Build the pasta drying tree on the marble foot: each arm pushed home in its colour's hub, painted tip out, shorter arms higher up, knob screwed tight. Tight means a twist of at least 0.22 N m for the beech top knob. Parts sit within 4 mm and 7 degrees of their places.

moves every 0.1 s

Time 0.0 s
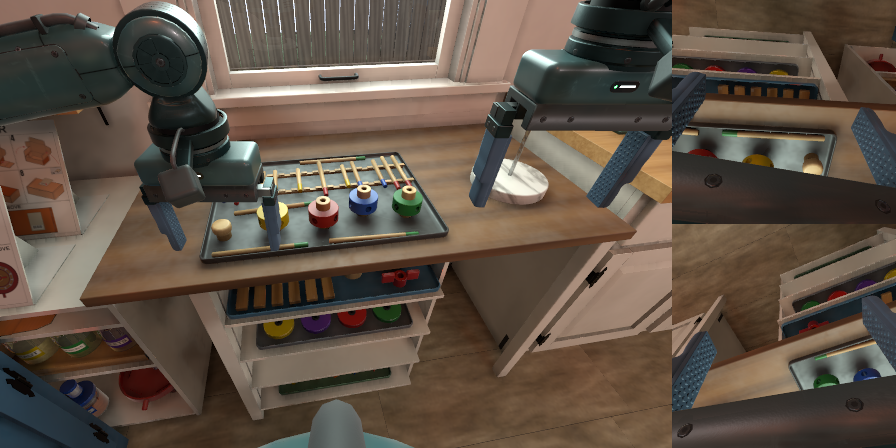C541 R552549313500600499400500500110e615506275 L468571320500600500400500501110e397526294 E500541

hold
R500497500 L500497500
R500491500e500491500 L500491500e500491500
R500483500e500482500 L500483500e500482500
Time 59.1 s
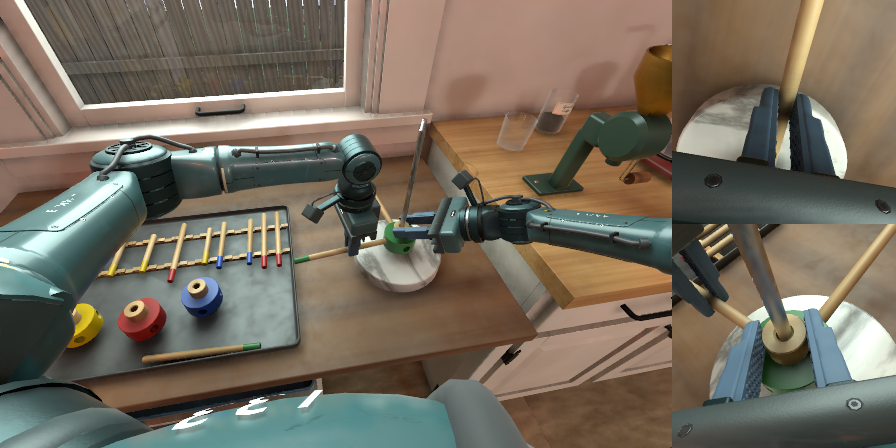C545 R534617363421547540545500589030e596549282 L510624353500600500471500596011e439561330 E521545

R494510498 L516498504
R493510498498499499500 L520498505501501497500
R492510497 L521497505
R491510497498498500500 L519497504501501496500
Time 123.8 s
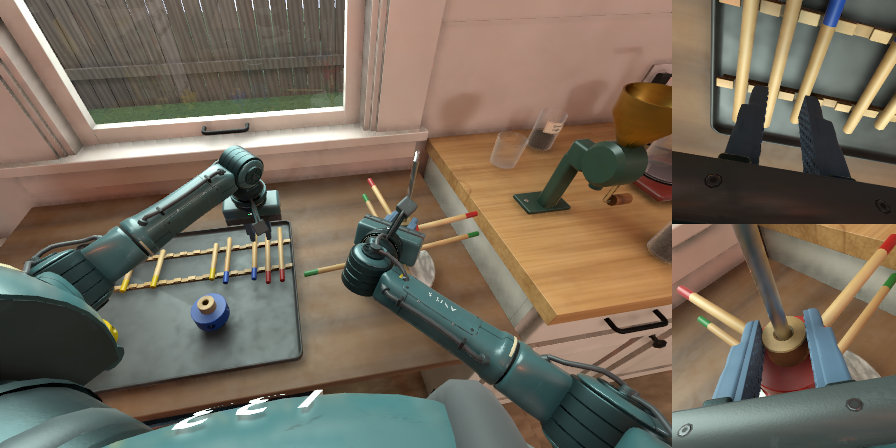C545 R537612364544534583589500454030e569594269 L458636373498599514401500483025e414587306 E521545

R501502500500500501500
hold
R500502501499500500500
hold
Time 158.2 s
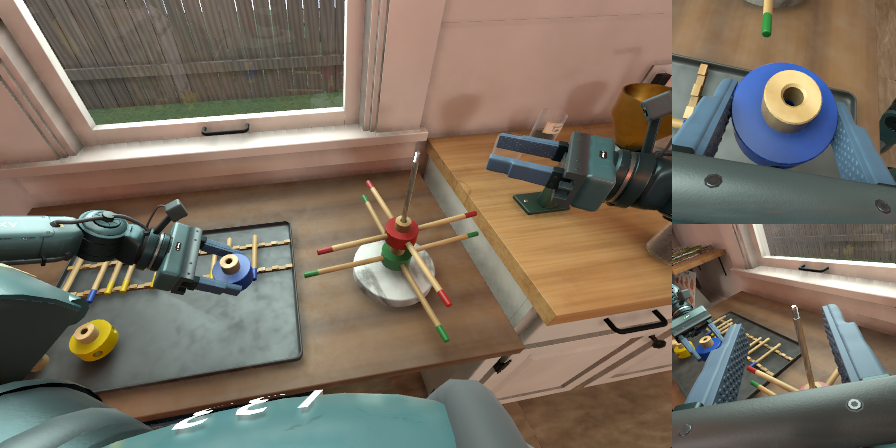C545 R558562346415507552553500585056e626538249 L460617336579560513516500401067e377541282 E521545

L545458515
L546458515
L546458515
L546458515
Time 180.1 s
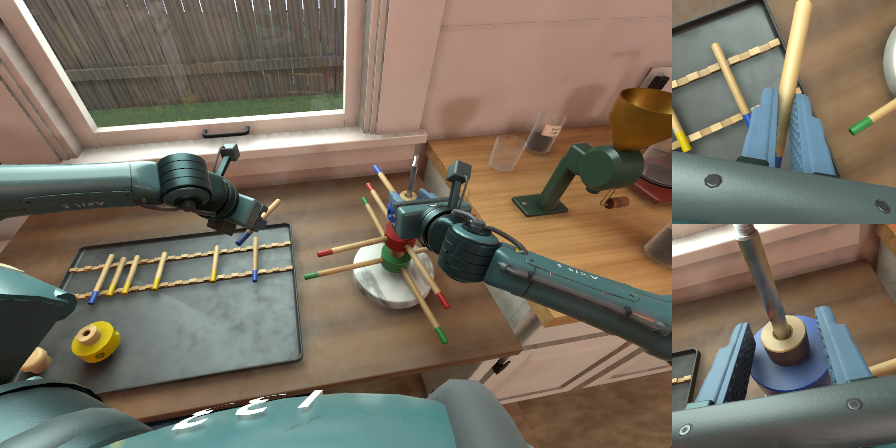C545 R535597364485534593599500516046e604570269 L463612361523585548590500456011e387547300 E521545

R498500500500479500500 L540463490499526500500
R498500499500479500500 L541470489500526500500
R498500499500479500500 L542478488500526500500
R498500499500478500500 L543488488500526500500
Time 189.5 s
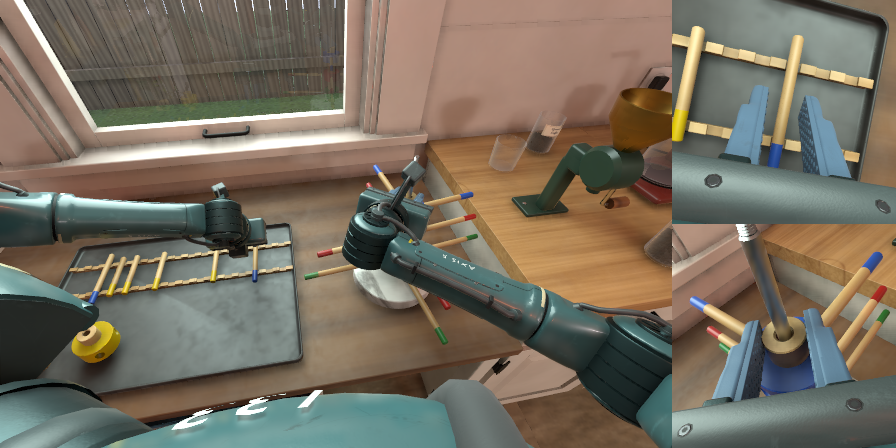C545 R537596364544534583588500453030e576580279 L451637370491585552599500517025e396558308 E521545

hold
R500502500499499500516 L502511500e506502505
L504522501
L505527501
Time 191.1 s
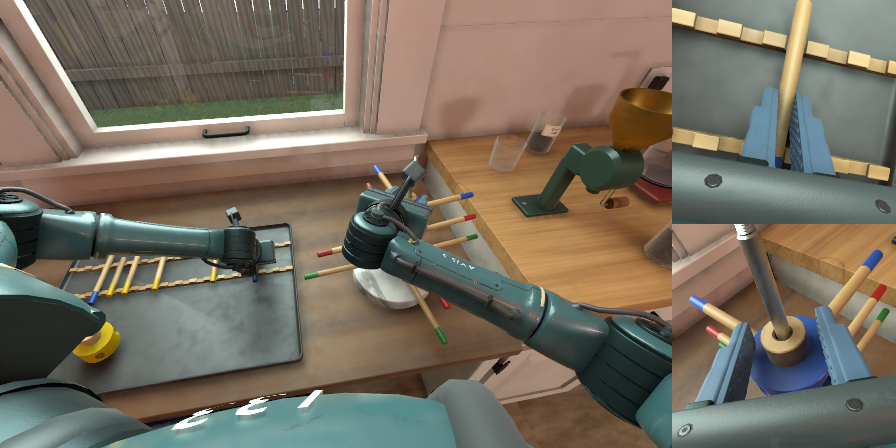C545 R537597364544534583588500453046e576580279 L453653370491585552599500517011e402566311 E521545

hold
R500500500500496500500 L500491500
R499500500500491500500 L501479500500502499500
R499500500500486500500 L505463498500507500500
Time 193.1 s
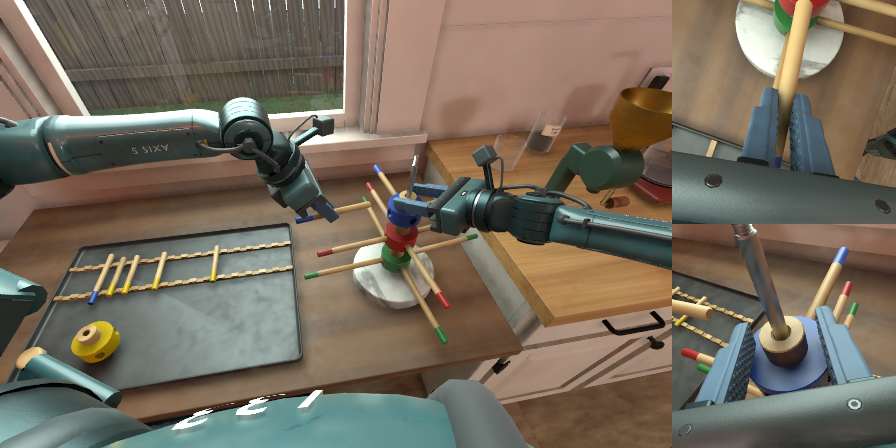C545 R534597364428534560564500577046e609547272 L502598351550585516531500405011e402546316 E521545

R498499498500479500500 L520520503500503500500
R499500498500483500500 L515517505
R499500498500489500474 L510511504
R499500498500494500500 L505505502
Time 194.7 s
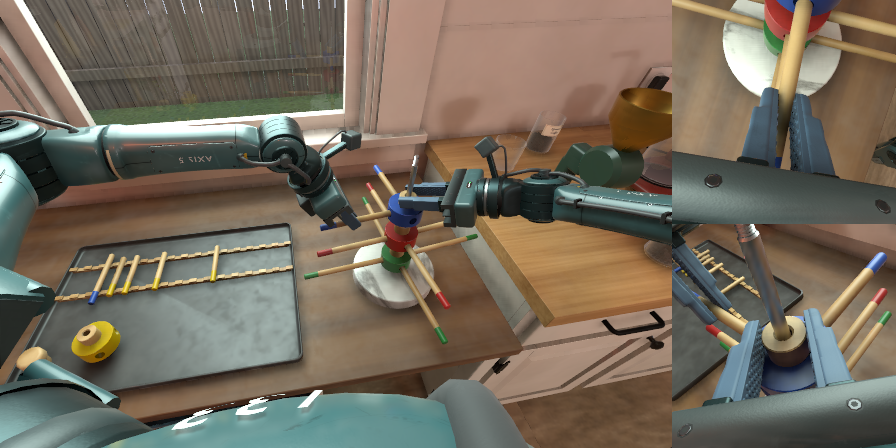C545 R533597363416534542545500589030e603543277 L511604354550585516530500405011e412550323 E521545

R495510499498499499500 L511499503501500498500
R494510499 L515498504
L520498506
R492510498 L521498506501502497500
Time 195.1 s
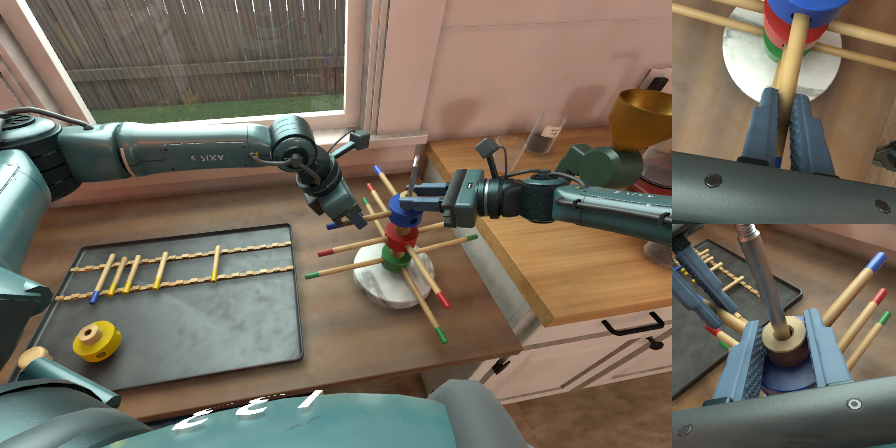C545 R534597363416534542545500589030e603543278 L514604355550585517531501405011e416550325 E521545

R491510498 L519497505501502496500
L515497503
L514497503501501496500
hold
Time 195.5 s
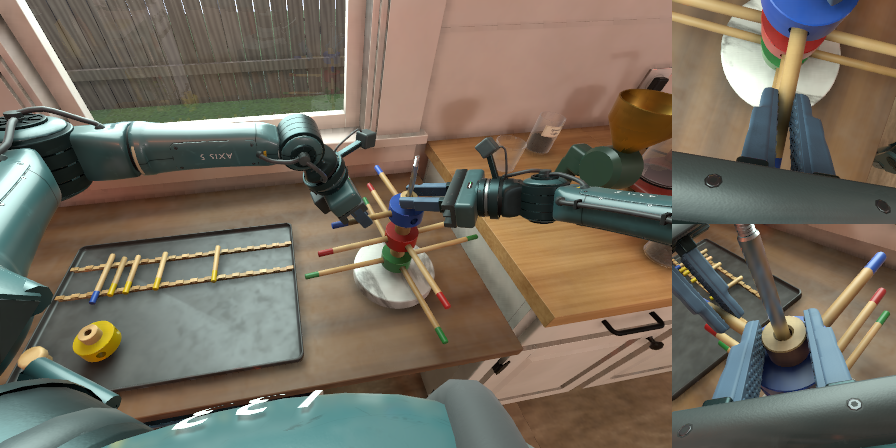C545 R534597363417535543546499589030e603543278 L517604356550585516530500405011e418550326 E521545

hold
R495507499499499501500 L506499501501501498500
R498504500 L501500500500500500511
R499502500 L499501500
R499501500 L499500500
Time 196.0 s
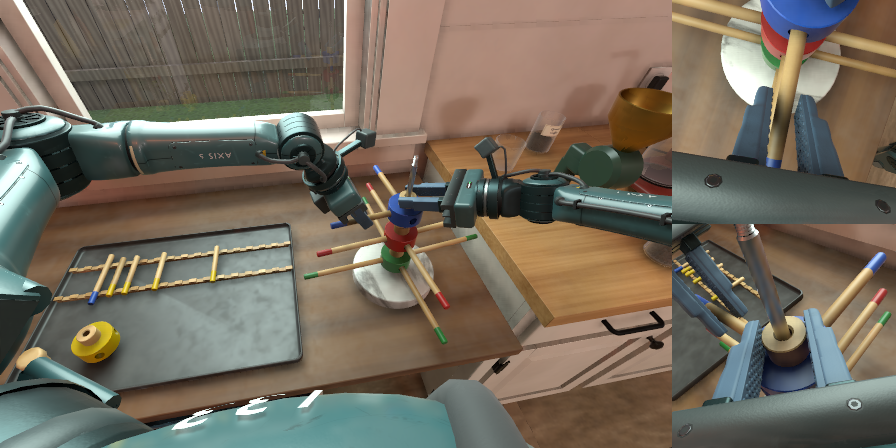C545 R533597363416534542545500589030e603543277 L516604355549585516531501405018e417550325 E521545

L496492499
R500501500500501500500 L492483498
R500501501500504500500 L481478499500496500500
R500501501500509500500 L469479499500492500500
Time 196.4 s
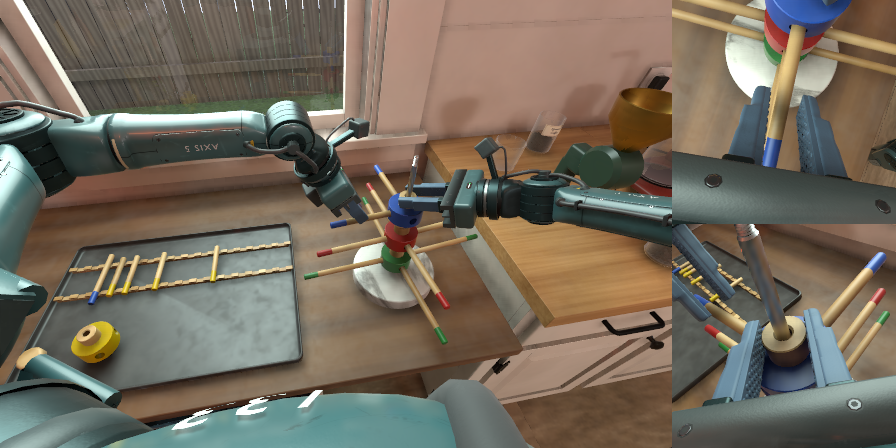C545 R533597363417534544547500588030e603543277 L512598355549585517533501405022e412548323 E521545

R500501502500515500500 L453487500500488499503
R500501502499519500500 L441498501500485500500
R500501502499520500500 L437506501500483500500
R500501502500520500500 L437510501500483500500
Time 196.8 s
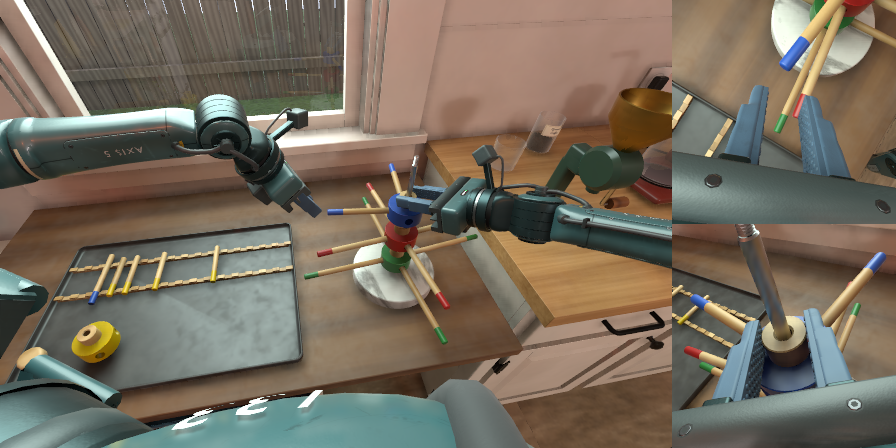C545 R534597363429534562566500575030e610548271 L492595355545585527549501413025e394545309 E521545

R500501501500520500500 L439514501500483500500
R500501501499521500500 L439518501499483500500
R501501502499521501500e493542491 L439520501499483500500
R501502502500520501500 L439521501500483500500
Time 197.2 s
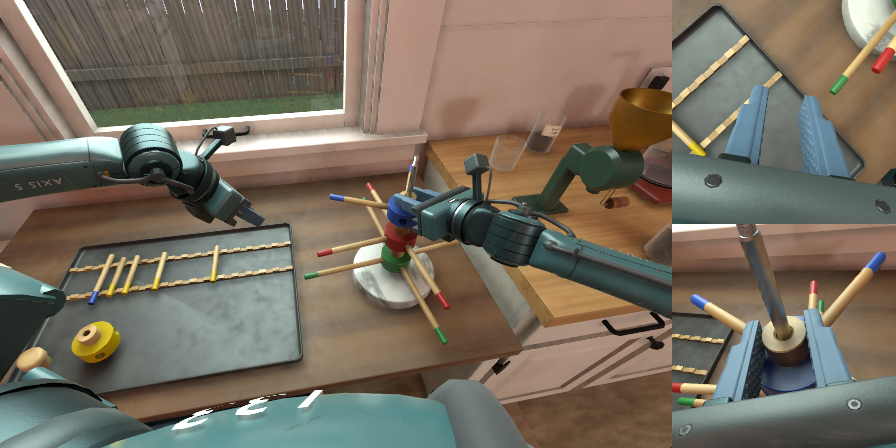C545 R534597364453534581586500551030e610564266 L464602355537585537570500429025e381542291 E521545

R501502501500520500500 L439522500500483500500
R501502501499521500500 L439522500500483500500
R502501501499522501500 L438523500500483500500e490493471
R502501501499521501500 L438522501500483500500e493495475
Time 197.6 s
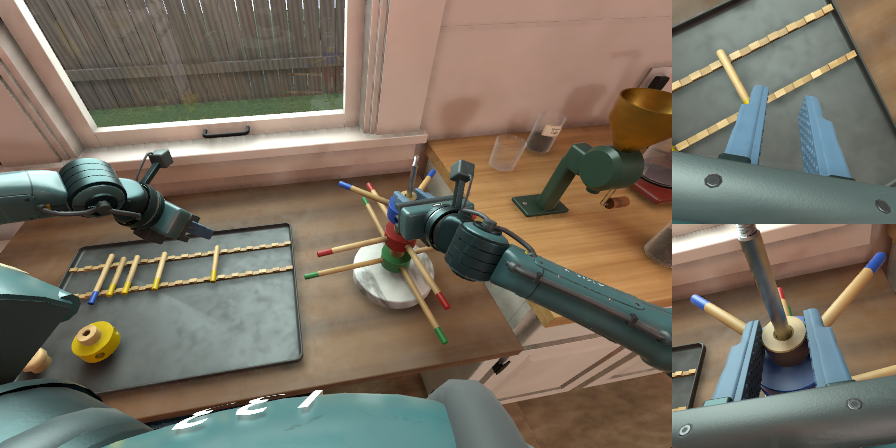C545 R535596364484534593598500517030e602576267 L434613355525585547588500452025e375538276 E521545

R501501500500521500500 L438521501500483500500e495495479
R501502500500521500500 L439522499500483501500
R501502500499521501500 L438522499500483501500
R502502500499521501500 L439521500500484500500
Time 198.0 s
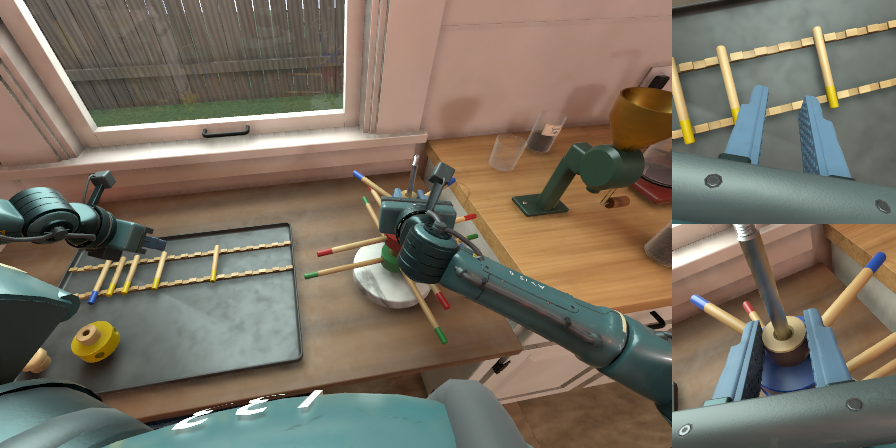C545 R536596364510534594599500489030e590581271 L410621355514585551596500473025e373535269 E521545

R501502500499521500500 L439522499500483500500
R501502500499520500500 L439521499500483500500
R501502500500516500500 L438521499500483500500
R501502500500511501500 L440520499500484501500
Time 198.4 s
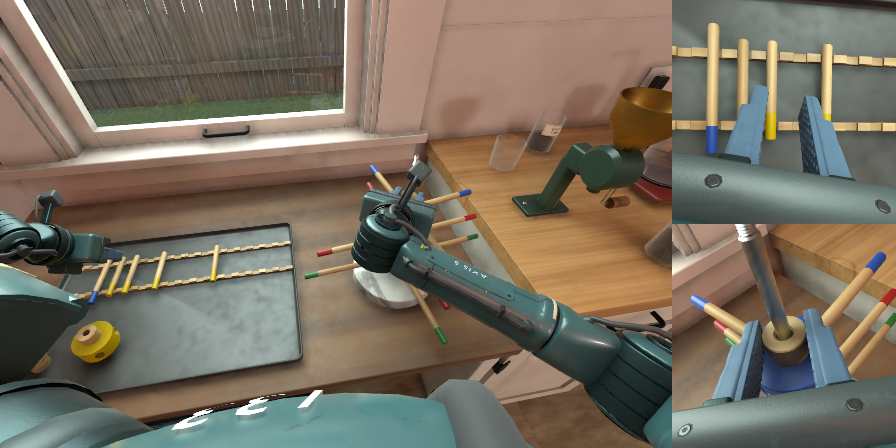C545 R537596364540534585591500458030e577583276 L380632355500585553600499502025e374535270 E521545

R500502500499506501500 L452516499500487501500
L467511499500490500500
L483506500
L494501501
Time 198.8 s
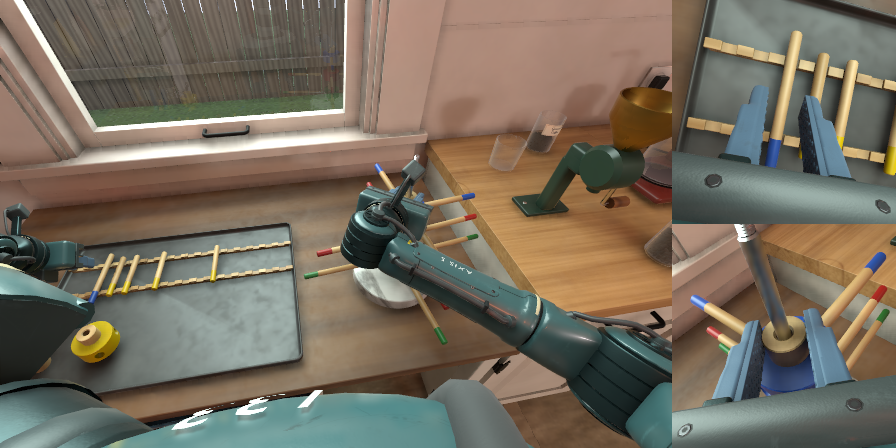C545 R537596364545534583588500453030e574583277 L364637355492585552599499517025e374537273 E521545

L499500500500500501500
hold
hold
R500502500499499500516 L502510501
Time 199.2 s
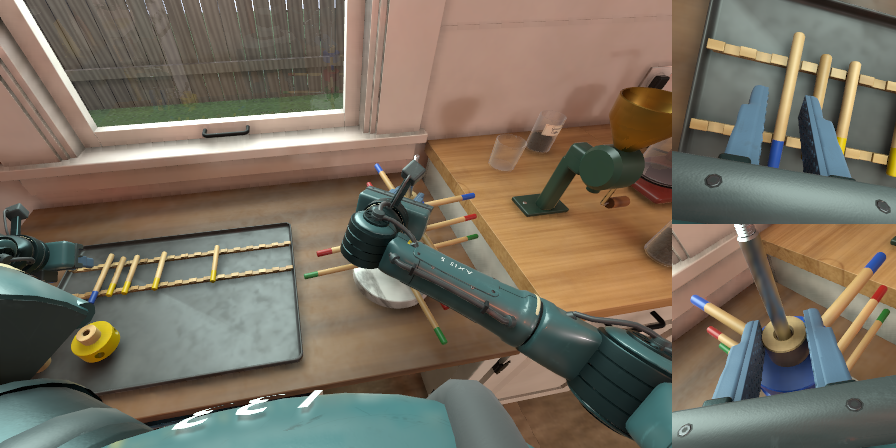C545 R537596364545534583588500453030e574583277 L364637355491585552599500517025e374537273 E521545

L504522502
L505528503
L504528503
R500499501 L502523502
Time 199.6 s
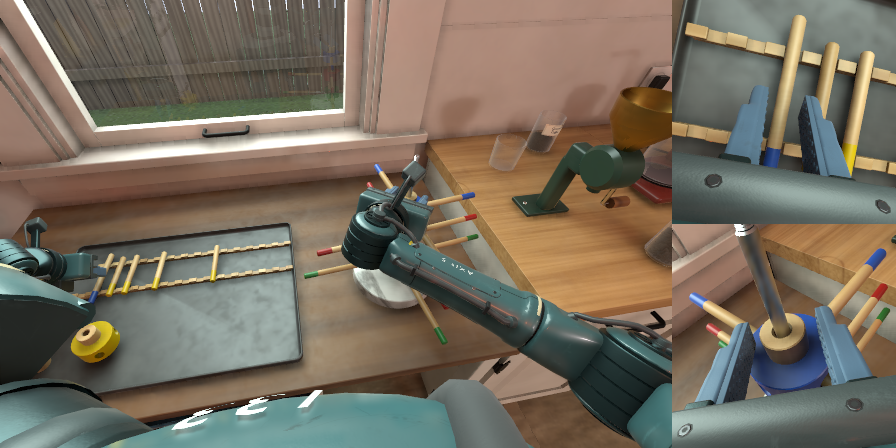C545 R537597364544535583588500453046e574583277 L366648356491585552599500517025e377542281 E521545

L501516500500501500500
L500509499
L500505500
hold
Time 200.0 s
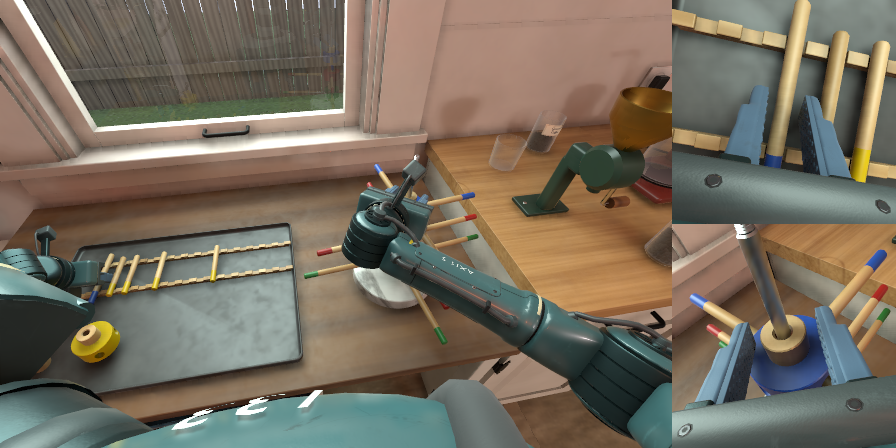C545 R537596364544535583588500453046e574583277 L366653356492585552599500516025e378544285 E521545

hold
hold
L500500500500499500475
hold
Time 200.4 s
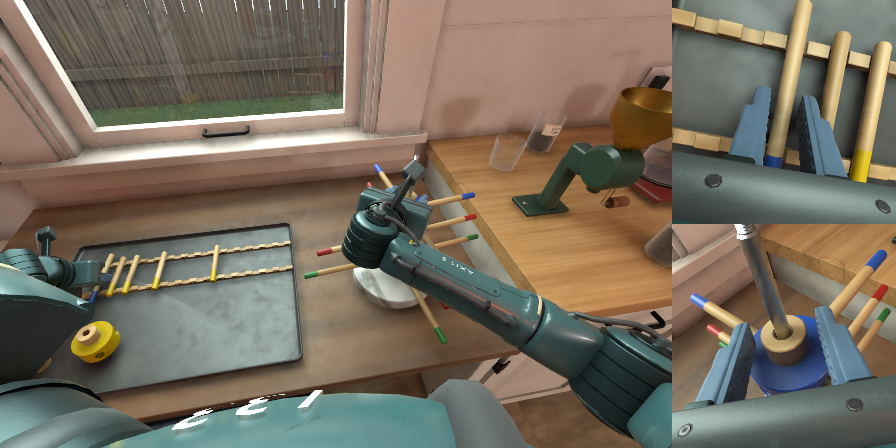C545 R537596364544535583588500453046e574583277 L366653356492585552599500517017e378544285 E521545

hold
hold
hold
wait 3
R499500500500497500500 L500492500501500501500
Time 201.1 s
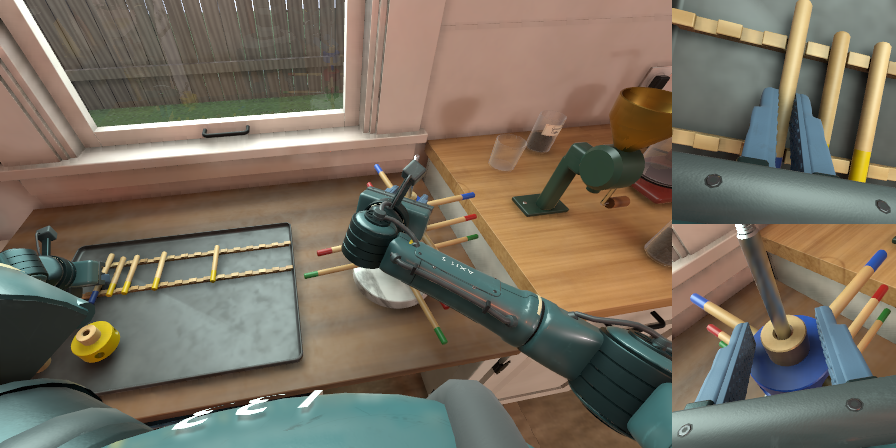C545 R537596364544535583588500453046e574583277 L366653356492585552599500516011e378544285 E521545

R499500500500494500500 L500485499
R500500500500489500500 L506475499500502500500
R499500501500484500500 L518466500500506499500
R499500501500480500500 L534463499500511499500
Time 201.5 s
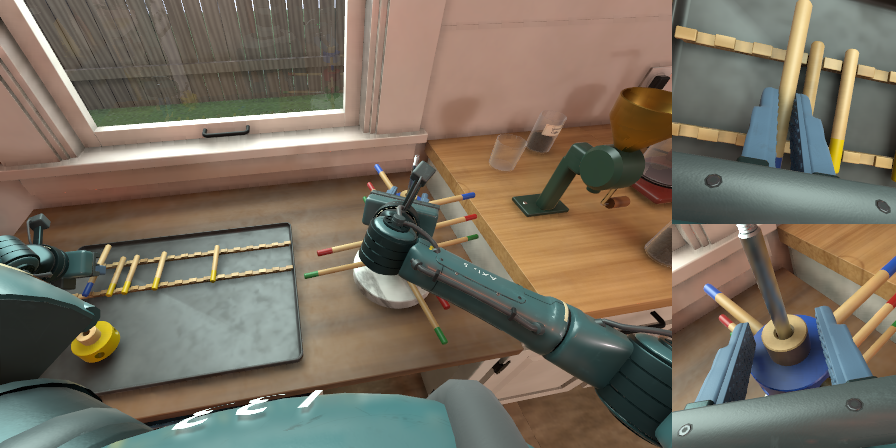C545 R536596364533535588594499465046e582583274 L368645356492585553599500514011e376539277 E521545

R498500500500479501500 L549469499500516500500
R498500500500479501500 L559474499500518500500
R498500500500479500500 L561477499500518500500
R498500500501479500500 L561477499500519500500
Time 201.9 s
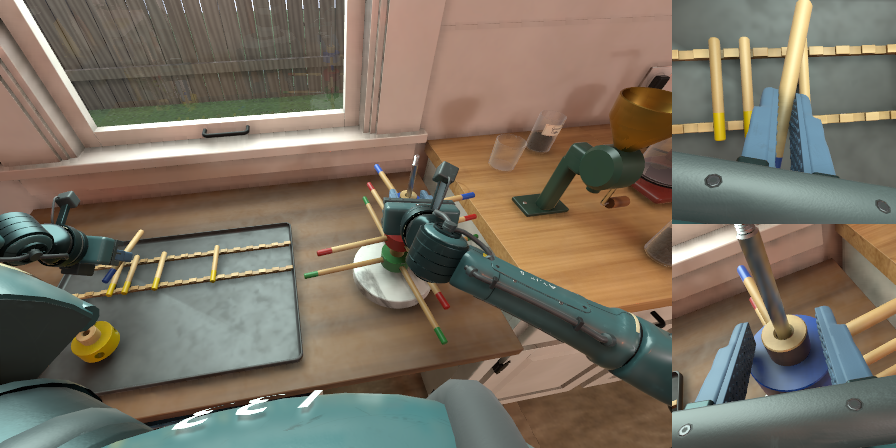C545 R535596364500535594600500500046e596580269 L393630355506585553599500487011e374534271 E521545

R499500500501479500500 L561476499500519499500
R498500500500479500500 L561476498499518499500
R498500500500478500500 L560477498499518500500e501507506
R498500500500478500500 L561476499500518500500
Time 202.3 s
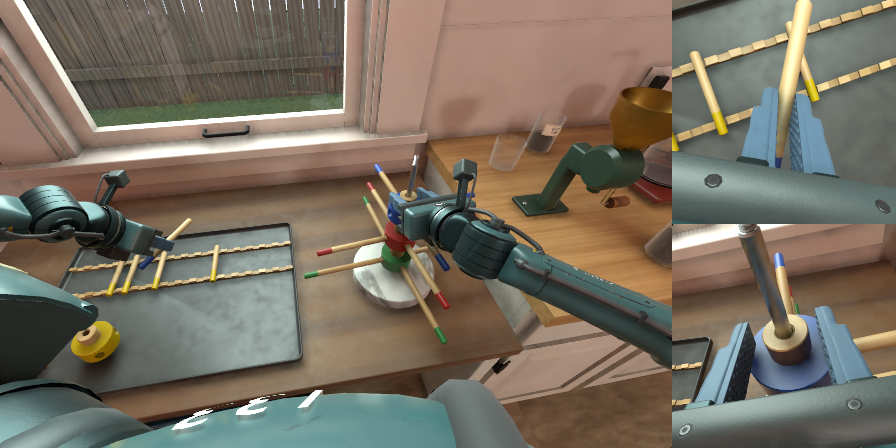C545 R534597364474534590596500527046e606572265 L416620354519585549593500463011e374534272 E521545

R498500499500479500500 L560476499500518499500
R498499499500479500500 L561476498500519499500
R498500499500479500500 L561476498500519500500
R498500499500479500500 L560476497500518500500
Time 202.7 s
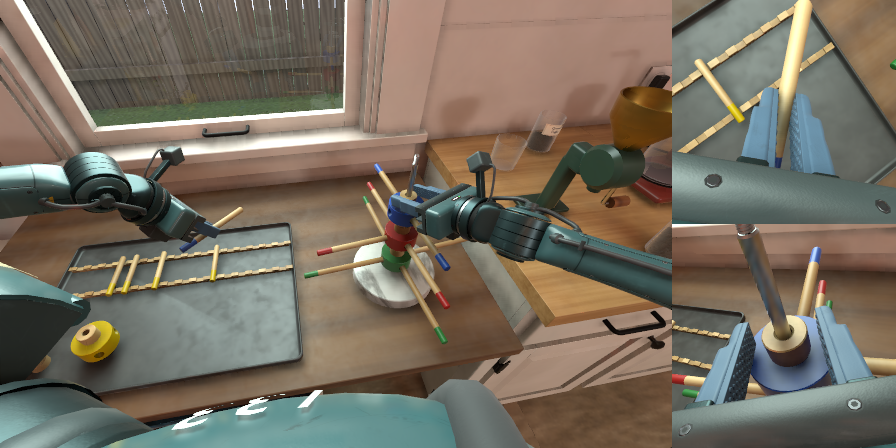C545 R534596364444534576580500559046e611557267 L446608353534585541577500436011e376538280 E521545

R498499499500479500500 L560476497500518500500
R499499499500479500500 L560477498500518499500
R498500498500479500500 L560478498500518499500e523510541
R498500498499481500500 L560482497500518500500e528509542
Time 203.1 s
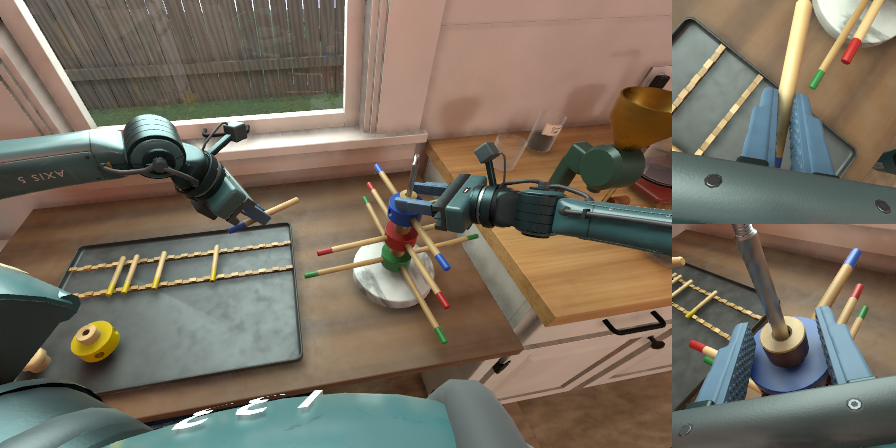C545 R534596363423534555558500581046e606542275 L473598352544585530556500417011e384544297 E521545

R499500498499485500500 L561486497500518500500
R499500498500491500474 L557496497500517500500
L550505499500515500500
L538514500500510500500
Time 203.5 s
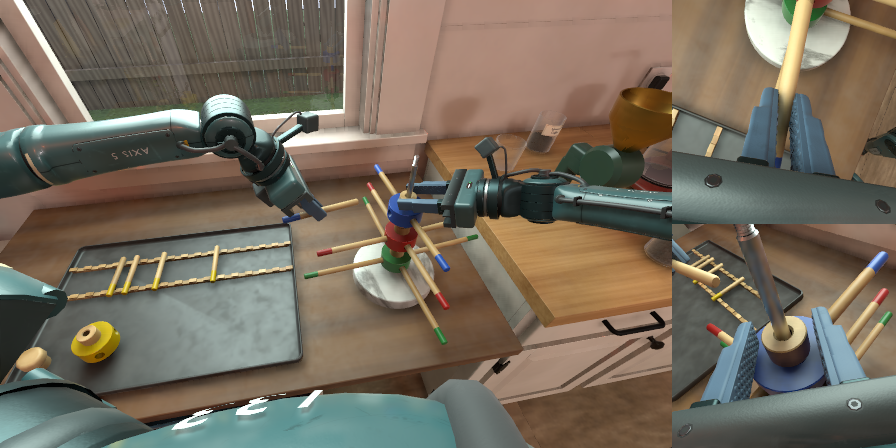C545 R533597363416534542545500589037e602541278 L497596351549585518533500406011e400550314 E521545

L527519503
L519518505
L513514504
L508509503
